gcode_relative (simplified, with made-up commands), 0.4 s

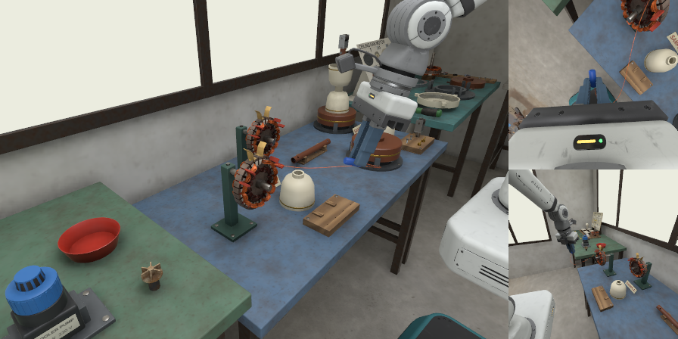R 287 344 1012, 15 24 -96, 85 -53 0, 11. Base. Camera 2 820 1267, 68 -56 -47, -64 -77 -2

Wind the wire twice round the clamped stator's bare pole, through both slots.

G91 G1 X37.6 Y-70.7 Z53.0 A2.8 B-1.7 C-12.2 S0.4
